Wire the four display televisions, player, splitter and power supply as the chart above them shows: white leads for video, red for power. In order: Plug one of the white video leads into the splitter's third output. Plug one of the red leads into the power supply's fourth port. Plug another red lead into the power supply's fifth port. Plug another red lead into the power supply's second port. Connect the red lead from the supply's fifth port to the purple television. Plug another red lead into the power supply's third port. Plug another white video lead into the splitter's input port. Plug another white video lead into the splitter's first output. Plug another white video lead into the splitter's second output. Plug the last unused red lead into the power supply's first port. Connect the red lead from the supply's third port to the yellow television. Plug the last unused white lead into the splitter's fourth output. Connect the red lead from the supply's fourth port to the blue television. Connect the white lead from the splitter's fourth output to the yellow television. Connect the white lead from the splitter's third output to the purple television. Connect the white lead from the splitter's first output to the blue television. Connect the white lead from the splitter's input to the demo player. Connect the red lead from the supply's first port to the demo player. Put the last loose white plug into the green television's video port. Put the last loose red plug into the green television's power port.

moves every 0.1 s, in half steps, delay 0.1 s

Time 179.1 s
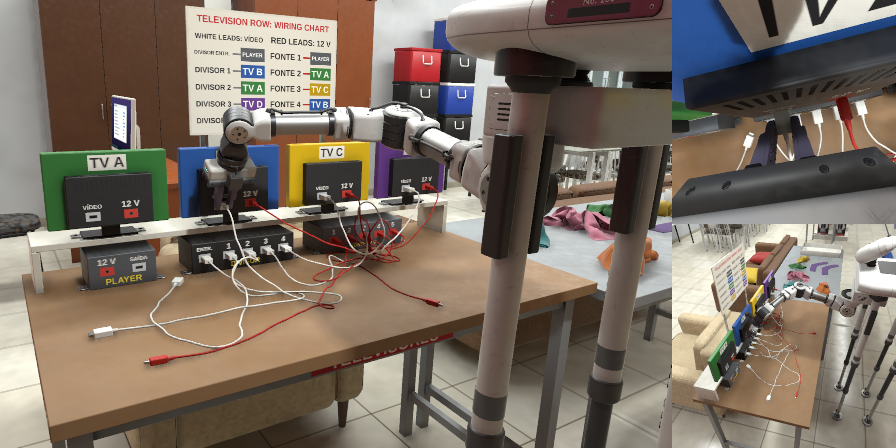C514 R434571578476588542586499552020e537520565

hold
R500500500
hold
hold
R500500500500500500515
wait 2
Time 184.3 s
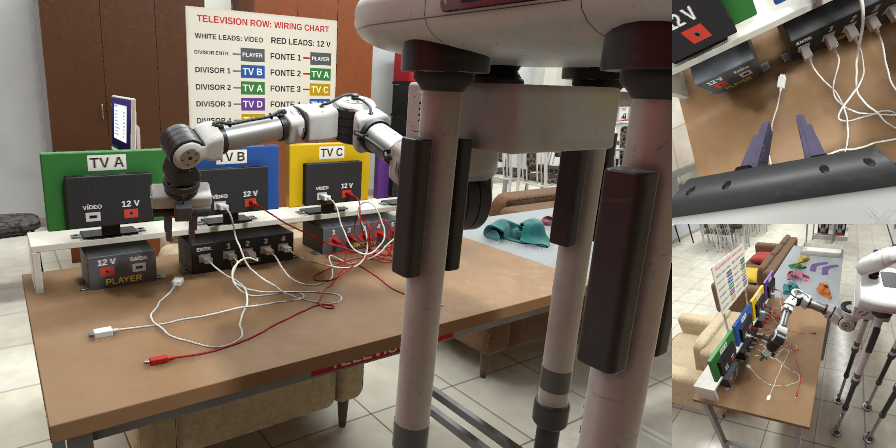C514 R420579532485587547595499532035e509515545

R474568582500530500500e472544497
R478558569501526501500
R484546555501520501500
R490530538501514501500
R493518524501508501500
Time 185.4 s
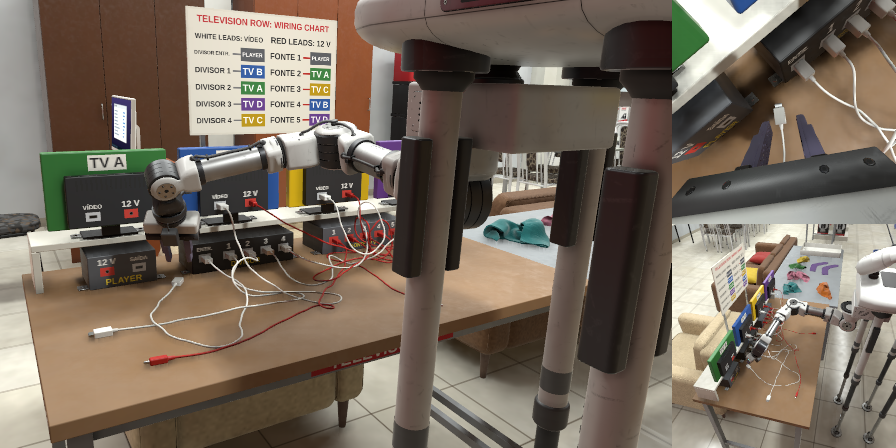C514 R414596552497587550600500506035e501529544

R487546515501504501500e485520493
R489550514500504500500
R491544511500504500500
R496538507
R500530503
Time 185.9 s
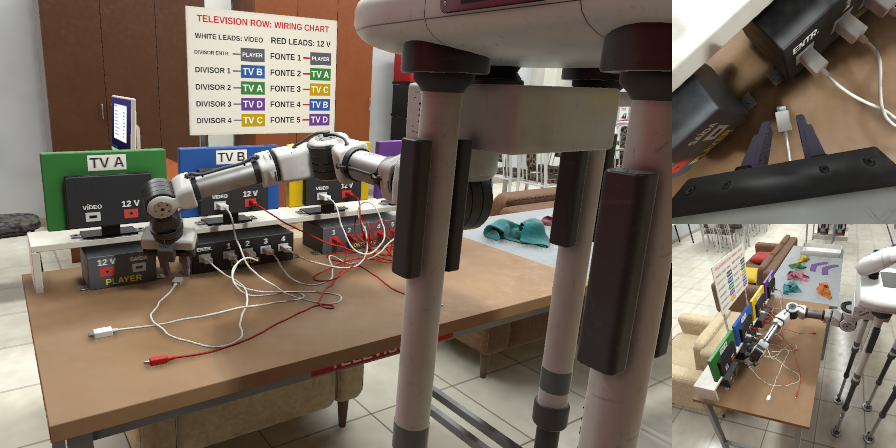C514 R411607556499587550600500502035e498535542

R500524500500500500465
R500514500
hold
hold
hold
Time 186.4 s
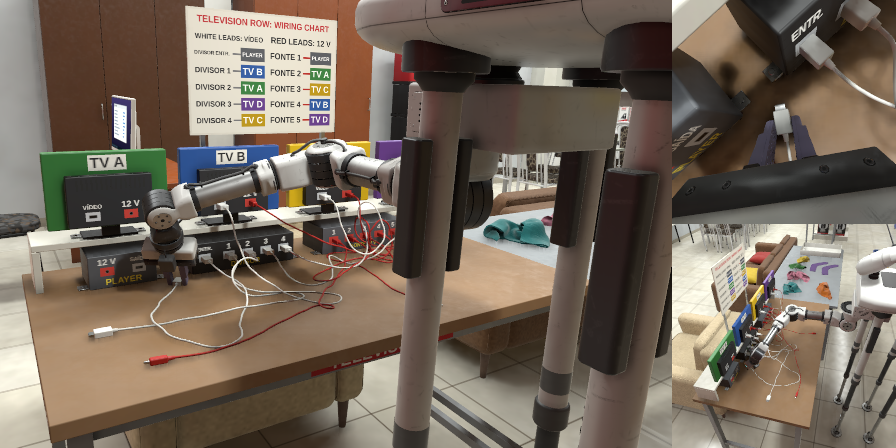C514 R411612556499587550600500501021e497538542

R499504499
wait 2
R503488492
R507468482e506474503
R510446473500496500500
R507434462500490500500
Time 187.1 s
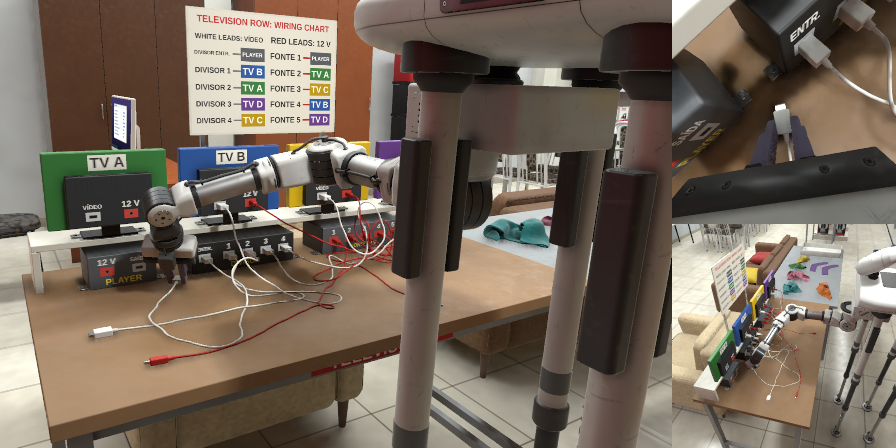C514 R411609554499587550600501502020e498536542

R485440448499470499500
R458456437500448497500e497468494
R440492441501440499500e489488491
R434526458500442500500e485518493
R443542494499460501500e487530496
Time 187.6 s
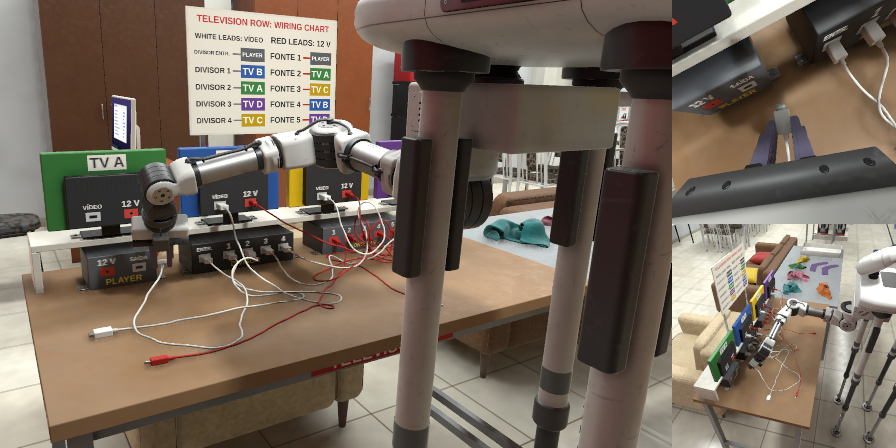C514 R405597541483587547594500534020e498528542

R457534528499480501500e487528496
R471522534e490522496
R483514525501498501500e493510496
R494508514e496506499
Re501504501
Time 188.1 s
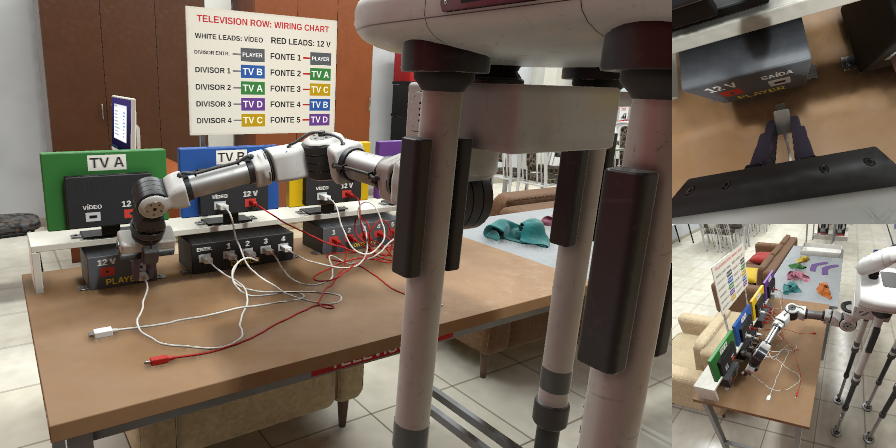C514 R395605544474587542585500552020e495534541

hold
hold
hold
R496496513500502500500
R493492524
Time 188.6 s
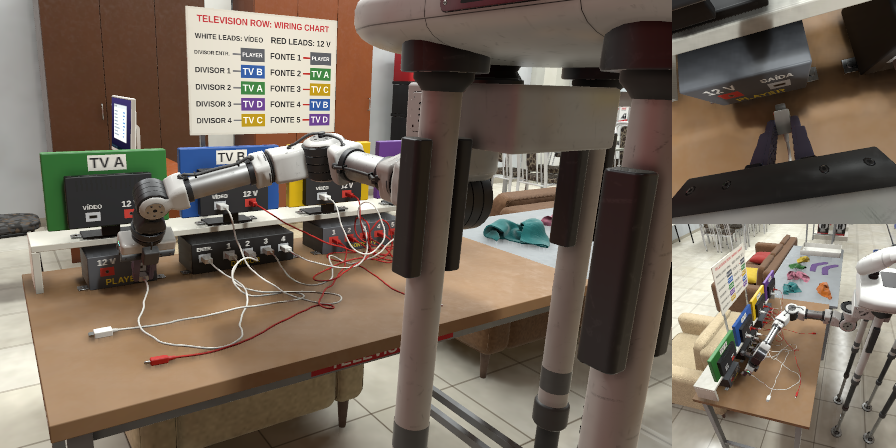C514 R394605545474587543585500552020e495535541

R493492521
R494494517501502499500
R494496511
R496500510
R493500510
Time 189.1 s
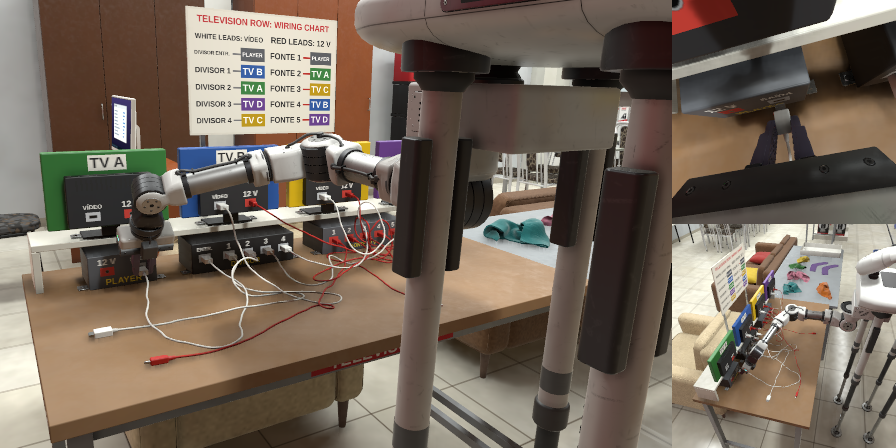C514 R393604550475587543586499551020e494535540

R493500513
R493500513e497498497
R491500517e493496496
R487500521
R487502524
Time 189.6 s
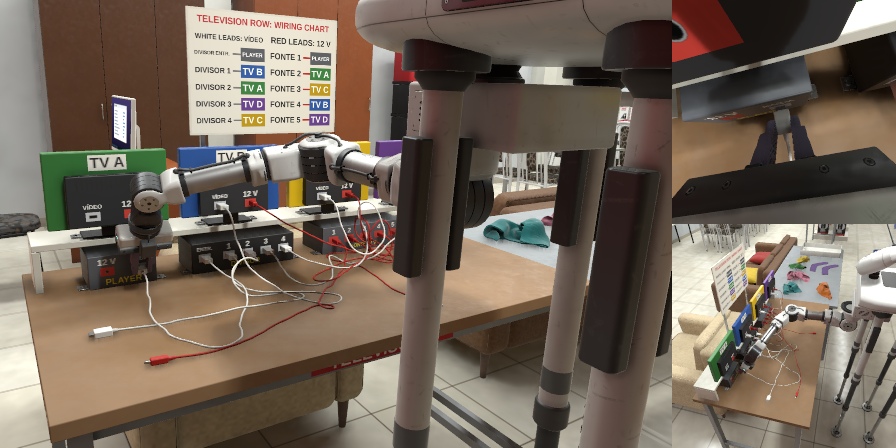C514 R391604551476587543586499551020e493535539

hold
hold
R494502508
R500502503
R501500501
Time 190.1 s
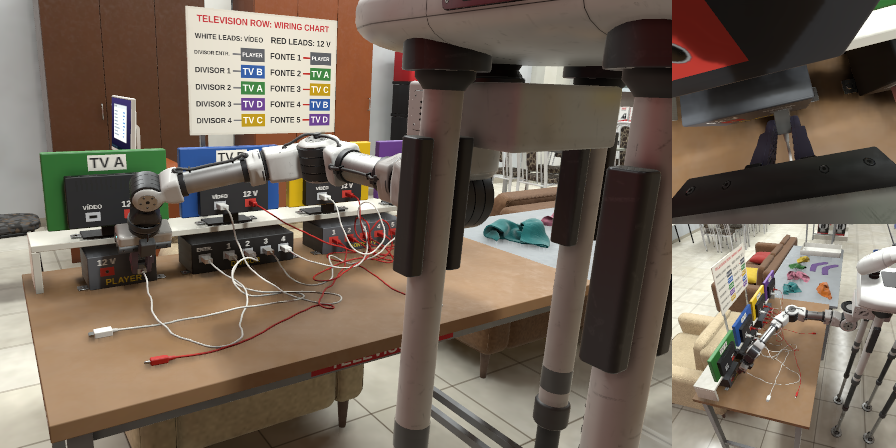C514 R391604552476587542586499551020e492535539

hold
hold
R500500503500500500515
hold
hold
hold
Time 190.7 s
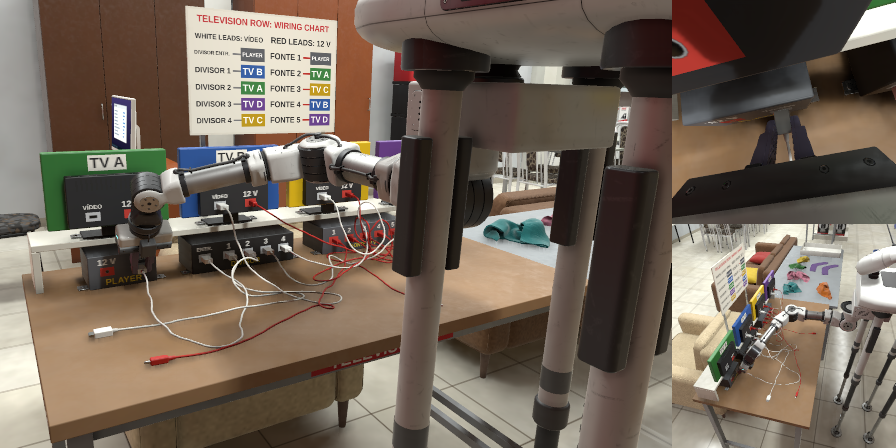C514 R391604552475587543586500551021e493535539

hold
hold
R501498496
R507488485
R516474473499500501492
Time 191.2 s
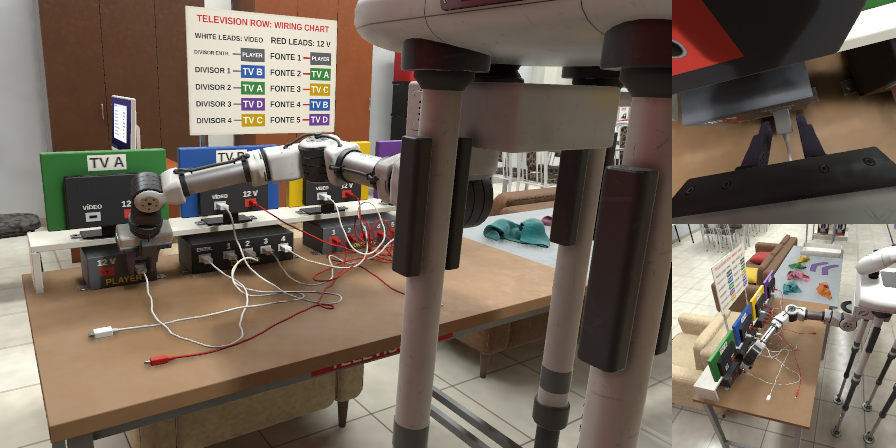C514 R391603552475587543586500551035e493535539

R526460455e517464509
R535452438
R545452423500498500500
R552454410500494500500e525460509
R553460400500484500500e527458507
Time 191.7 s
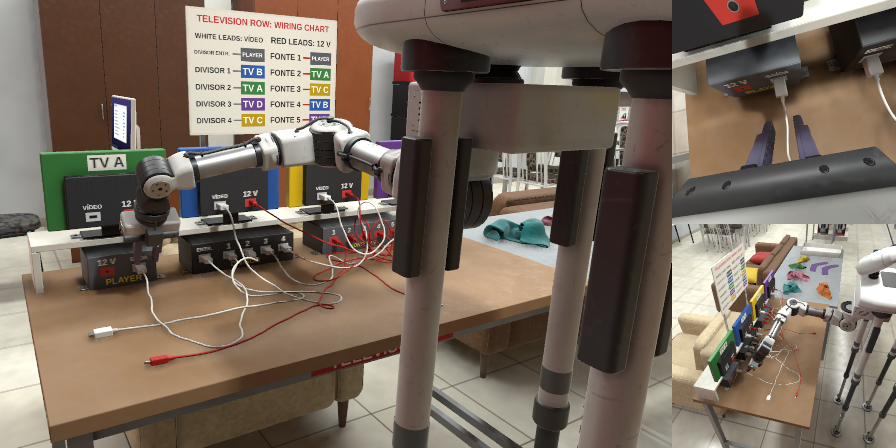C514 R400592536473586543585501552027e498527542

R552468393499472499500e528466509
R549480390499454499500e532480513
R543492387500436500500e535490516
R541502387500426500500e535496516
R539510386500422500500e532502516
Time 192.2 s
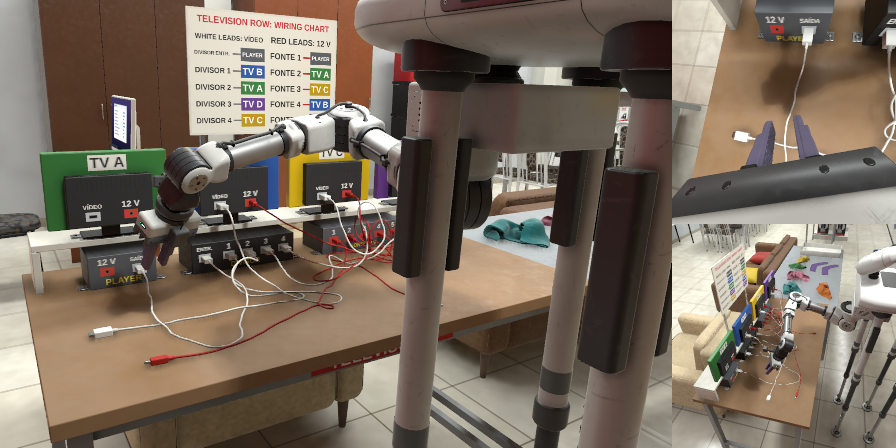C514 R414587508459586529558500581027e507520545

R539516386500420500500
R539520386500418500500
R539524389500420500500e507518507
R539526394500426500500
R535524407500436500500
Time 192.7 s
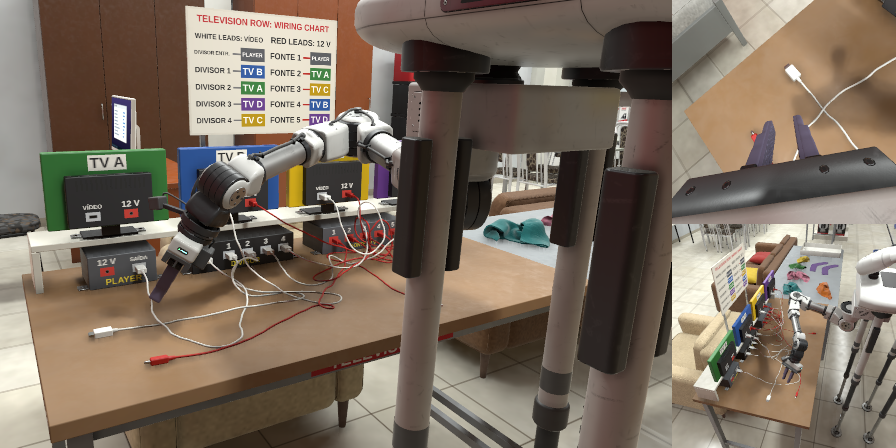C514 R425592478450586495489500599027e512523548

R528522425500448500500
R519516448500462500500
R510510468499476499500e492502497
R506504483
hold
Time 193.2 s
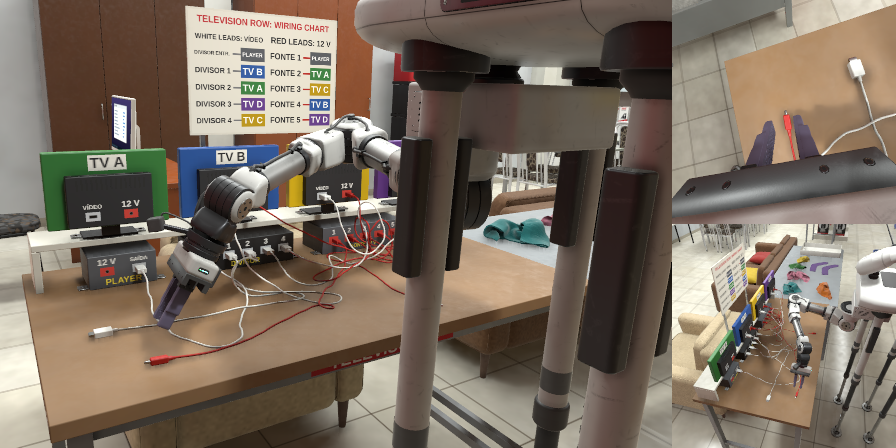C514 R430596463456587477454500589027e509526548

R500500500500500500500
hold
R499504501
R500518503
R500536503500502500500
R499550501500504500500
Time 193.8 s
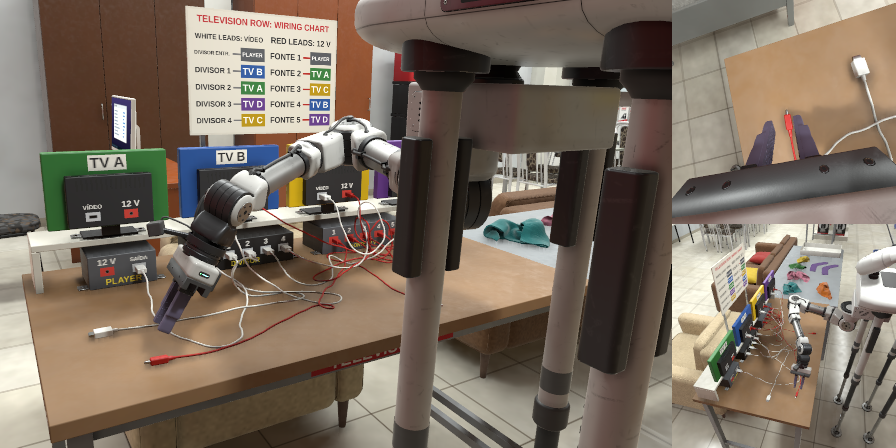C514 R430599463456587477454500589027e509527547

R497554503501506501500e487532496
R500548503
R501538501
R500530500
R500526500499500499473
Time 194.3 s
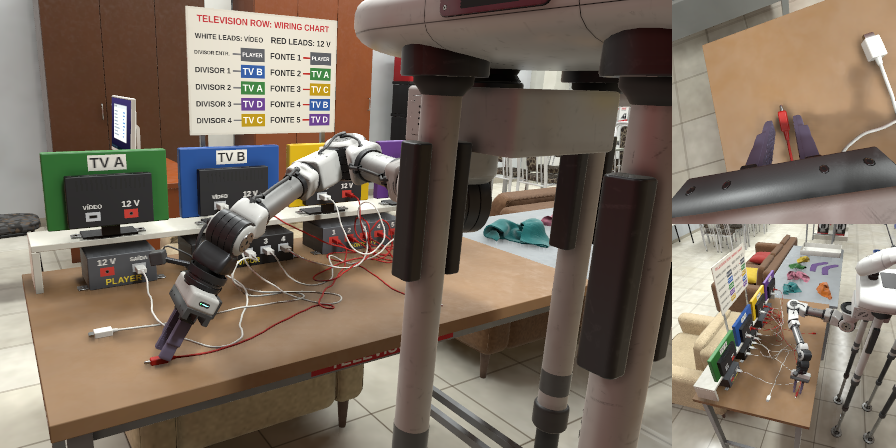C514 R430611464455586479457499590027e507535547

R500514500
hold
hold
hold
hold
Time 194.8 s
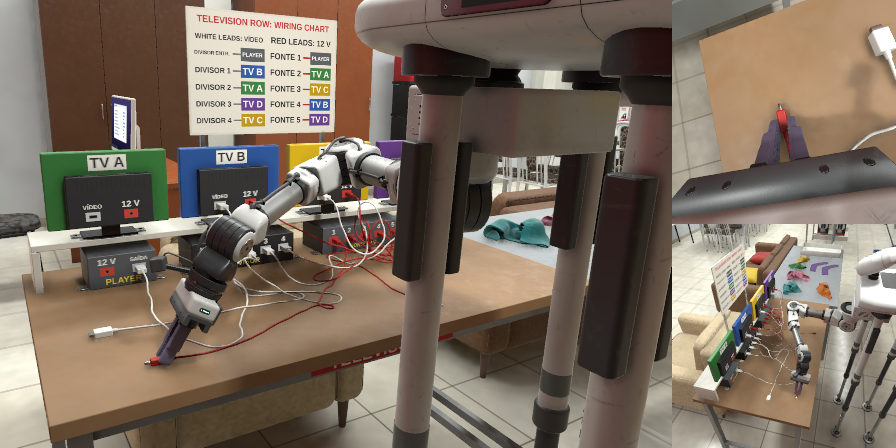C514 R430613464455586478456501590012e507538547

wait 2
R497486503
R496462504503502500500
R491436511503508500500
R483422525501518499500e510446499
R461430552499536499500e509450497
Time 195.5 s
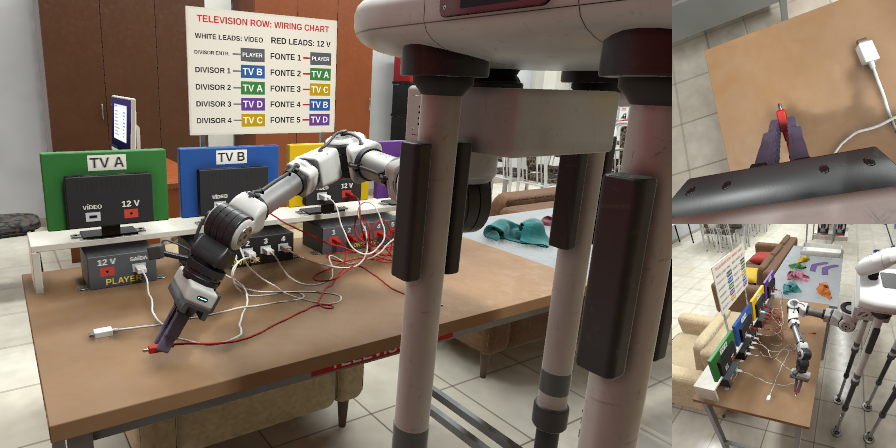C514 R429606465454587480459499591012e507533547

R441446577500554500500e499468496
R431458593500564500500e489478491
R430468597500568500500e478484486
R428480598500570500500e468492481
R427492600501570501500e461494477
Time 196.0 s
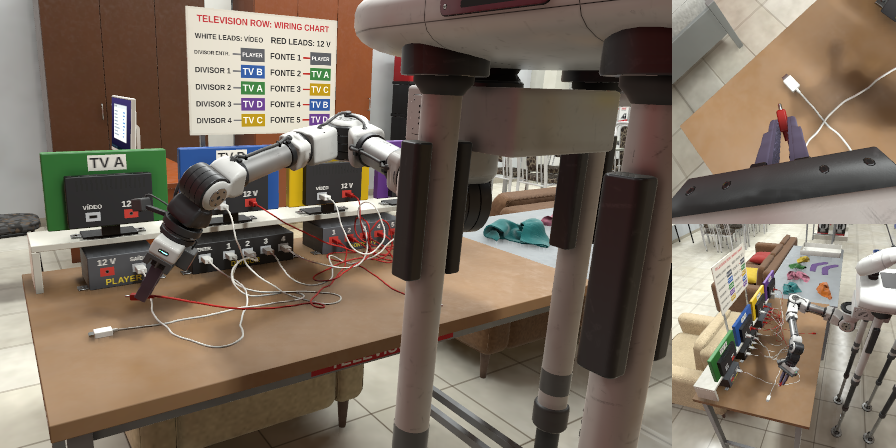C514 R415591485451587503506500600012e506524546

R427508600501570501500e449506471
R428520598500570500500e444516468
R430534597500566500500e440526464
R433542594501562501500e438534460
R440544590503552500500e445538461
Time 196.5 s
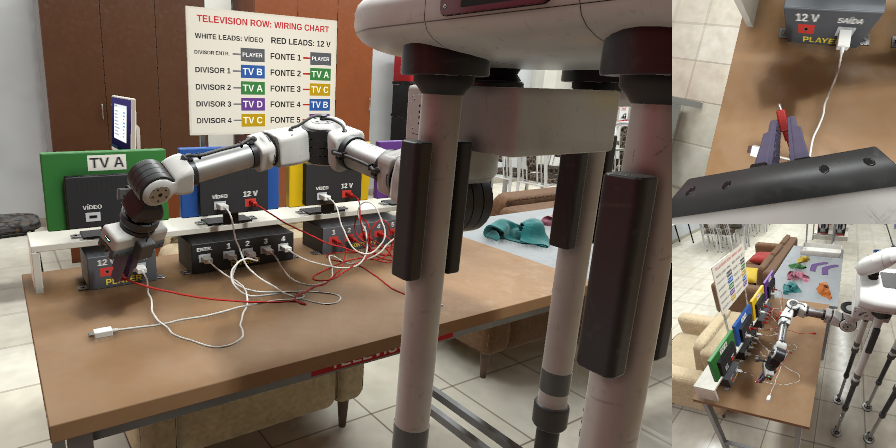C514 R395594511463587532565500576012e493527538

R445542584501538499500e454538464
R451536573501522501500e463536471
R461532560501512501500e476530479
R473524544
R483516528
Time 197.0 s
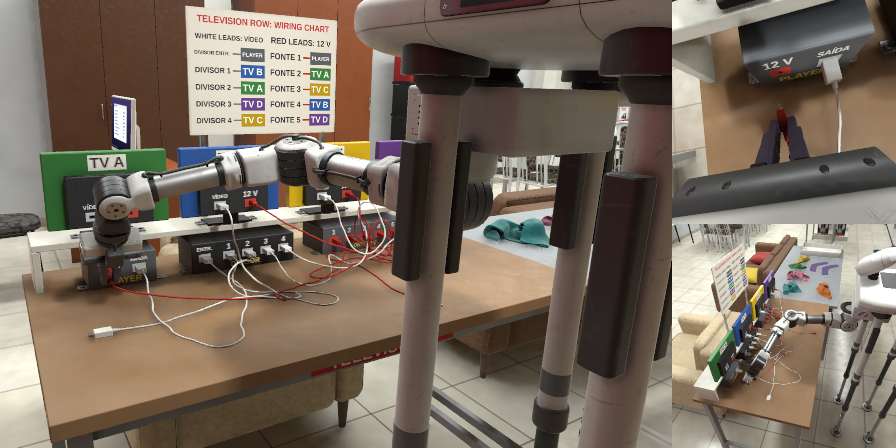C514 R381603532475587542586499552012e481536529

R493508513
R499504504
hold
R500500500
R500498503
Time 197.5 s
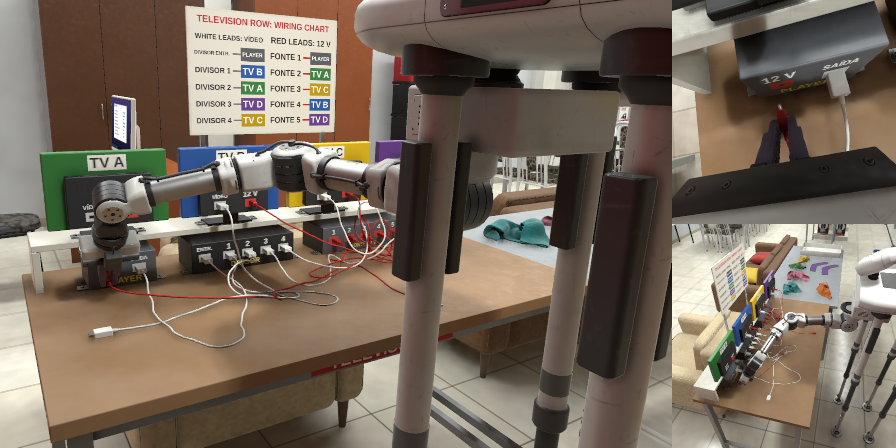C514 R379605535475587543586500552012e480538528

R500494511500502500500
R500490520
R498490518
R497492517
R496496513
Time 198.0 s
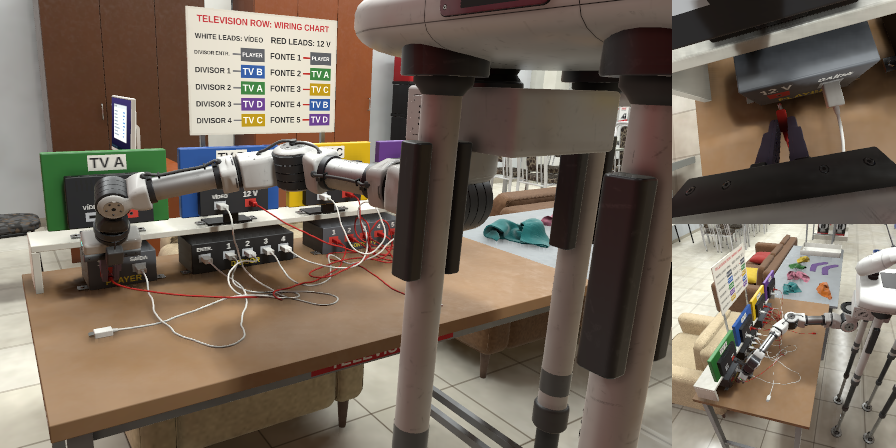C514 R378604539475587543586500551012e481538529

R496500510
R493502510
R493500513
R493500513
R491500517501500501500
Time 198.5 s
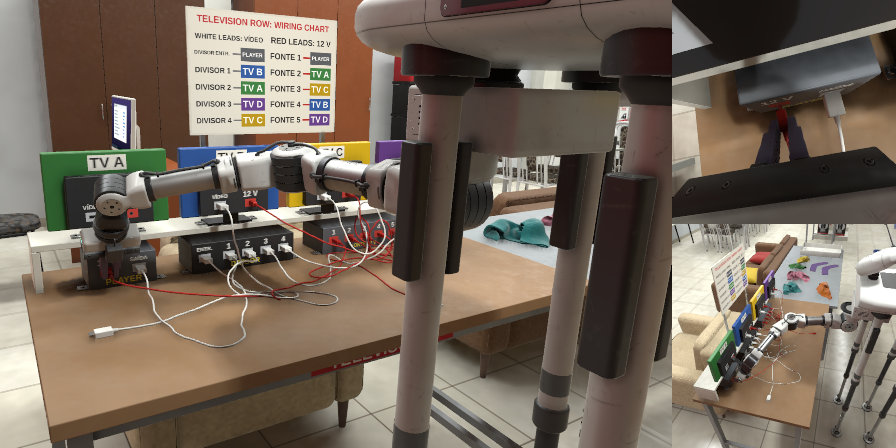C514 R377603542475587542586499551012e480539528

R487500521
R487500524
R488500523
R493500515
R497500508
R500500503
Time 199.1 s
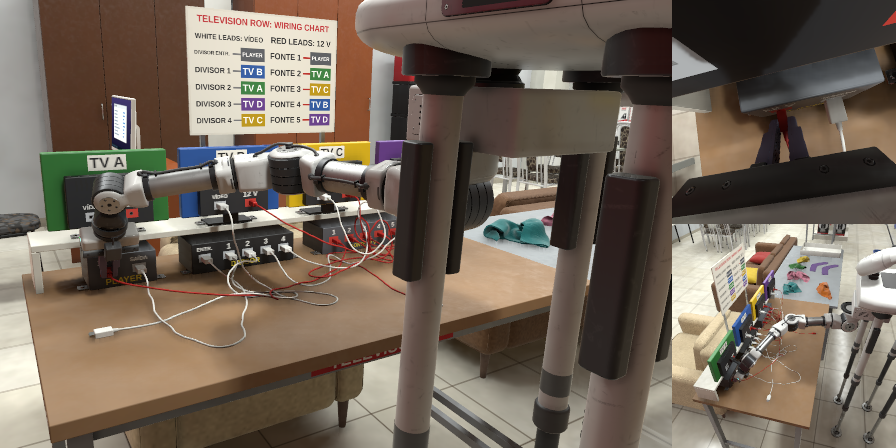C514 R376603543476588542586499551012e479540526

R501500501
Re500490500
hold
hold
R501500501500500500515
